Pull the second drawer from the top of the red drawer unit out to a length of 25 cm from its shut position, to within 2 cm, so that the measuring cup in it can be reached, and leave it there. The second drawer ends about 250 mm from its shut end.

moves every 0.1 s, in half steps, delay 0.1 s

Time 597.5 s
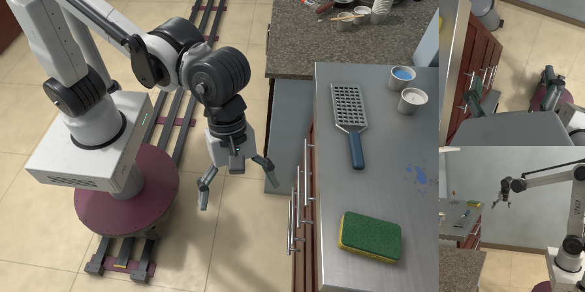C553 R502634323510594467405499470126e398537413

hold
B500504499
B500515495
B500530490
B499543486
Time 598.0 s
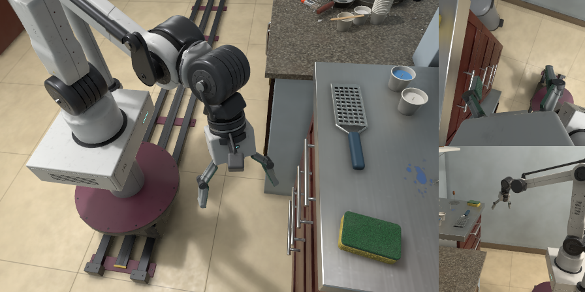C553 R502634325509594467404499471126e398537416

B499553482
B499559480
B497561480
B496558481
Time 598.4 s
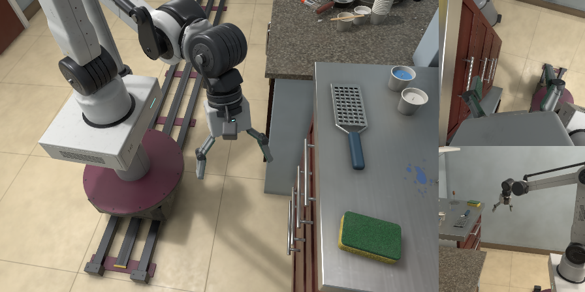C553 R500634344507594466403499477126e402537442

B496552482
B496542485
B497529490
B498515495
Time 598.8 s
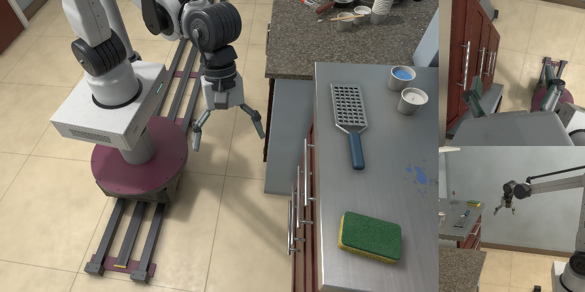C553 R498634358506594466402499481126e404537460

hold
hold
hold
hold
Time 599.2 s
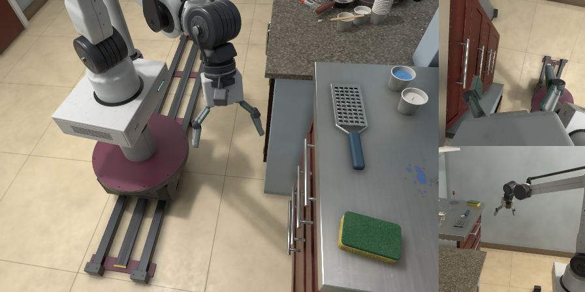C553 R498634358506594466402499481126e404537460

hold
R510516500502502494460
R521534499506504487460
R538560497512506476460
R551580497515508469460
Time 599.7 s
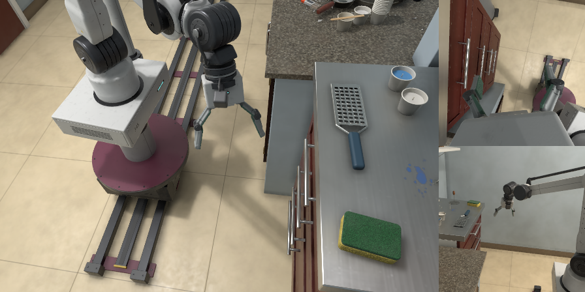C553 R500637358509594467402504483113e406538459

R559592497517510463460
R562598496520510460460
R562598496518510458460
R562600496520512457470
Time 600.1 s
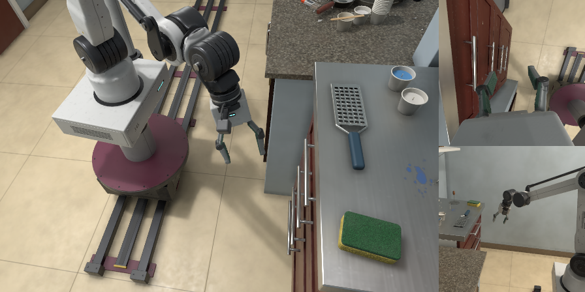C553 R508649358524594474403522488064e411539453

R561598498518512458500
R564598498520510460500
R565596496520510460500
R565594496520510460500
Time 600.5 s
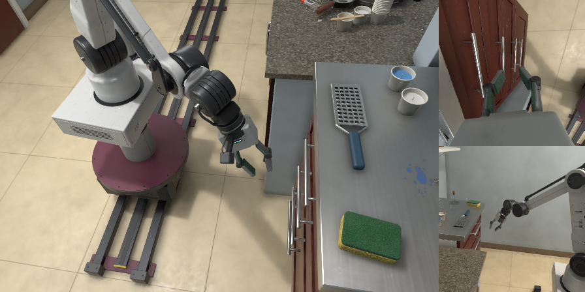C553 R519668357546587483412547499034e422545440

R561584495517510463500
R552572496515508469500
R542556496513506474500
R532540495509504482500
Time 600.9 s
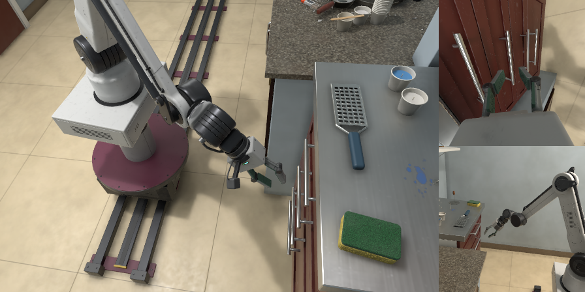C553 R528680356561578487422562508034e429551431

R520524498504504488500
R511512499502502494500
hold
hold
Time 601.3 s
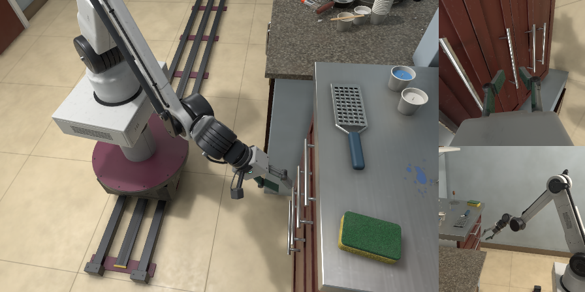C553 R532685356567573489428568512034e434555426

hold
R509512505
R521526509
R541548510
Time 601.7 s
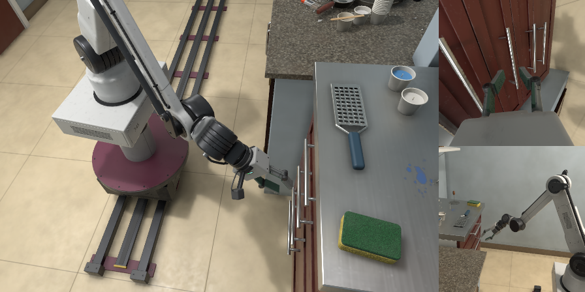C553 R533687356567573489428568512034e435556425

R556564507
R561568501
R555562496
R545548495
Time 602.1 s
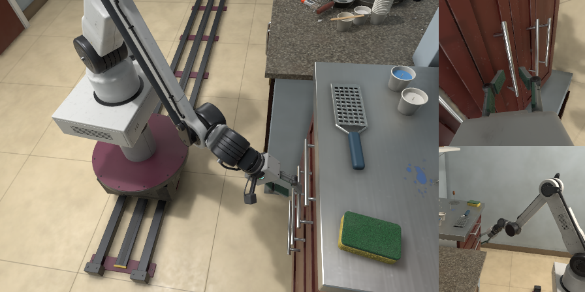C553 R541696357567573489428568512034e442562421

R534536496500500500466
R521522496
R511512499
R506506499
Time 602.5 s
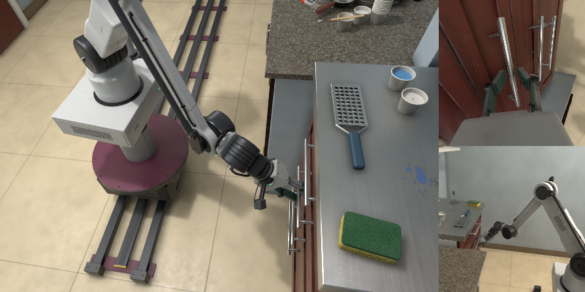C553 R547702356567573489428568512014e448568418

hold
hold
hold
hold
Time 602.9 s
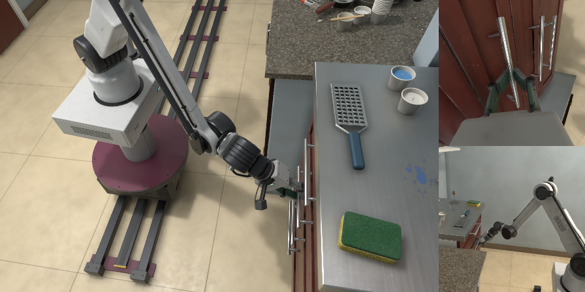C553 R547702356567573489428568512006e448568418

R489502501
R473502504
R447502508500500503500
R423502512
R392502518502500507500
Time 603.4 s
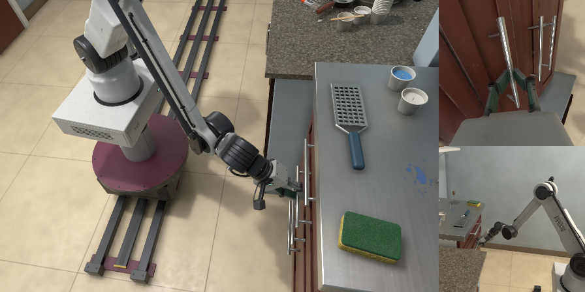C553 R544702357568573489428569512006e446567418

R377502521502500507500
R373502521502500507500
R370502521502500507500
R370502521
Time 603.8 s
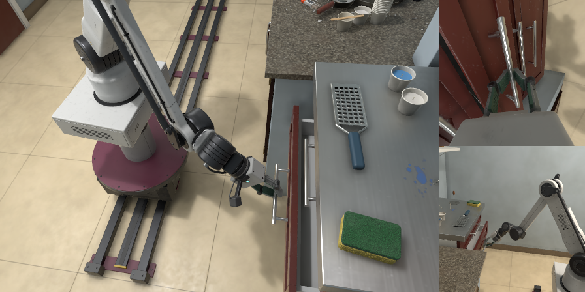C553 R528702360566575489426567512006e440562418

R368500520501500506500
R368500520501500506500
R370500521501500508500
R381500520
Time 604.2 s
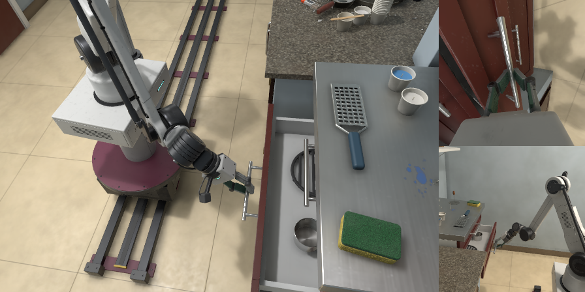C553 R505702363564577490424564512006e429557419

R397500517
R417500513
R438500509499500504500
R461500504
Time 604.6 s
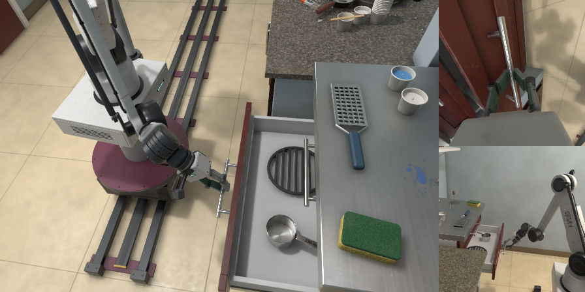C553 R489702366562578491423563512006e422554419

R480500502
hold
hold
hold
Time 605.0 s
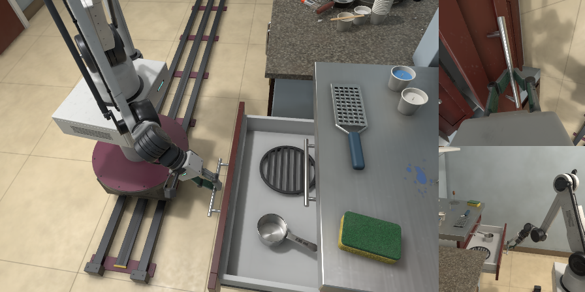C553 R486702366561579491422562513005e421554419

R496498499500500500528
R494496501
R492492501
R489486501
R479472504
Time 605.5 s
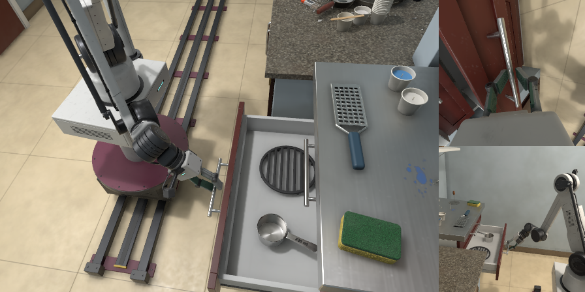C553 R485701366561579491422562513032e420553420

R467456506
R452438508
R443424510
R438422509
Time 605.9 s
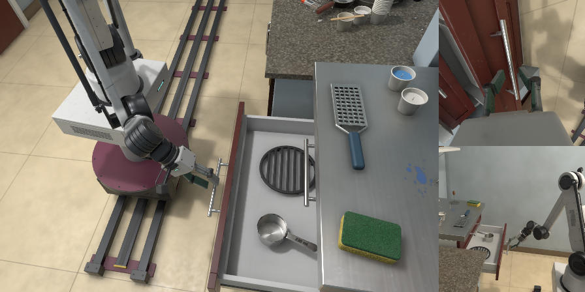C553 R479694367561579491422561513034e413547429

R443426510500500500540
R455442508500502500540
R468458505500502500540
R482476503498500499540
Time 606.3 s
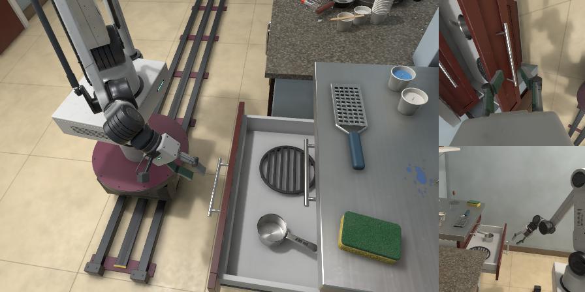C553 R470682369561579491422561513052e404541442

R490488502498500499540
R497496500500500500540
R500498500500500500539
R500500500
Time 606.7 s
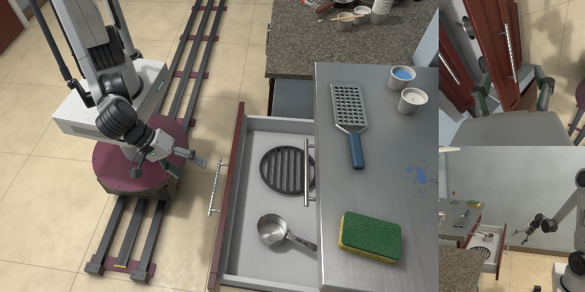C553 R469680369561579490422562513102e403540444

hold
hold
hold
hold
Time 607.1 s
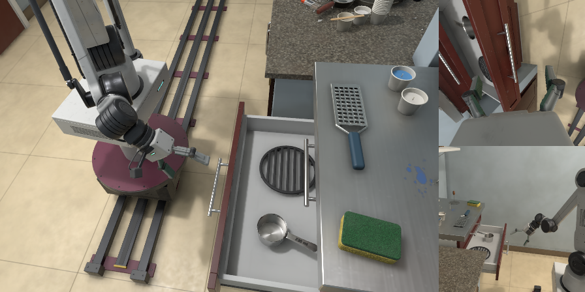C553 R469680369561579490422562513126e403540444

hold
hold
hold
hold
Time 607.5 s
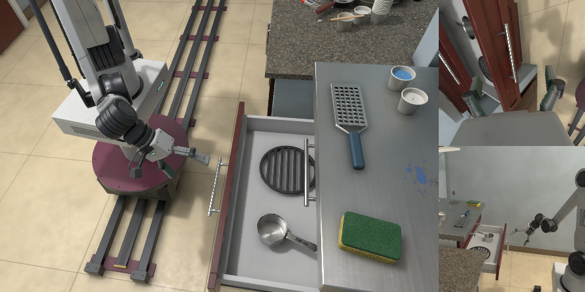C553 R469680369561579490422562513126e403540444

hold
hold
hold
hold
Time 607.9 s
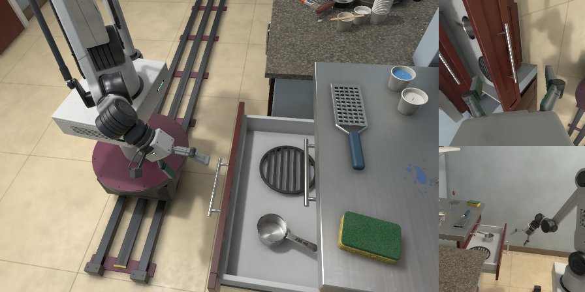C553 R469680369561579490422562513126e403540444

done
